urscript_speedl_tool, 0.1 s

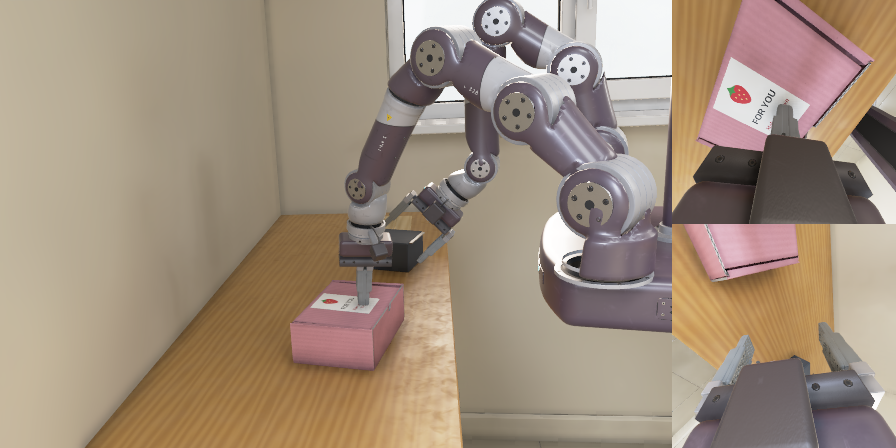R 124 407 1401, -68 70 22, -67 -71 22, 94. L 26 465 1229, -7 99 13, 100 7 4, 0. Base. Camera 554, -1 25 97, 100 6 0

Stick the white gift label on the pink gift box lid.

speedl(in_tool([0.000, 0.000, 0.000, 0.00, 0.00, 0.00]), a=5) # right
rq_move(0) # right
speedl(in_tool([0.000, 0.000, 0.000, 0.00, 0.00, 0.00]), a=5) # left
rq_move(255) # left
set_base([0.000, 0.000, 0.00])
